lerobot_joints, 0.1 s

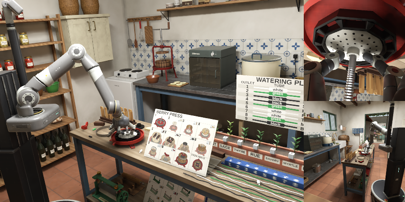R joints -36 51 -26 111 76 54 108, 561 256 66, 9 51 -85, -100 6 -6, 40, tips 0 -34 176, 30 125 156, 0 29 177, -30 125 156. Torso joints 836. Base. Camera 1025 -1343 799, -16 94 -30, 99 14 -8
{"j1.pos": -35.6, "j2.pos": 51.4, "j3.pos": -26.1, "j4.pos": 111.5, "j5.pos": 76.5, "j6.pos": 54.3, "j7.pos": 107.6, "grip.pos": 26, "thumb_x.pos": 0.0, "thumb_y.pos": -34.0, "thumb_z.pos": 176.0, "index_x.pos": 30.3, "index_y.pos": 125.5, "index_z.pos": 156.2, "middle_x.pos": 0.0, "middle_y.pos": 29.3, "middle_z.pos": 177.4, "ring_x.pos": -30.3, "ring_y.pos": 125.3, "ring_z.pos": 156.5, "t1.pos": 836.5, "forward.pos": 0.0, "left.pos": 0.0, "turn_left.pos": 0.0}

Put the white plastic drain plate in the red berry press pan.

{"j1.pos": -36.7, "j2.pos": 50.5, "j3.pos": -27.3, "j4.pos": 112.0, "j5.pos": 75.9, "j6.pos": 54.9, "j7.pos": 108.2, "grip.pos": 29, "thumb_x.pos": 0.0, "thumb_y.pos": -34.5, "thumb_z.pos": 176.6, "index_x.pos": 30.3, "index_y.pos": 124.5, "index_z.pos": 156.2, "middle_x.pos": 0.0, "middle_y.pos": 34.4, "middle_z.pos": 178.4, "ring_x.pos": -30.3, "ring_y.pos": 125.6, "ring_z.pos": 156.1, "t1.pos": 836.1, "forward.pos": 0.0, "left.pos": 0.0, "turn_left.pos": 0.0}
